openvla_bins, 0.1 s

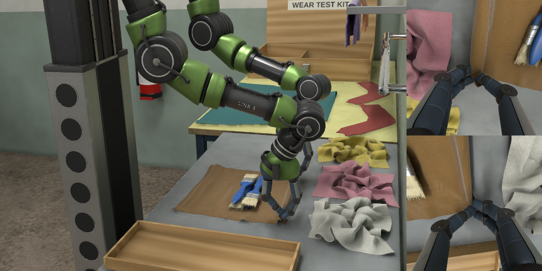R 190 179 1179, 13 94 30, 94 -2 -35, 0, tips 0 -6 145, 12 4 147, -12 4 147. L 264 92 1393, 18 94 29, -93 7 37, 0, tips 0 6 146, 12 -4 147, -12 -6 147. Base. Camera 1405, -5 -94 -34

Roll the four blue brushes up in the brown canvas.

125 123 128 127 129 125 0 128 128 128 128 128 128 128 128 128 125 124 127 128 128 128 0 128 128 128 128 128 128 128 128 128 128 128 128
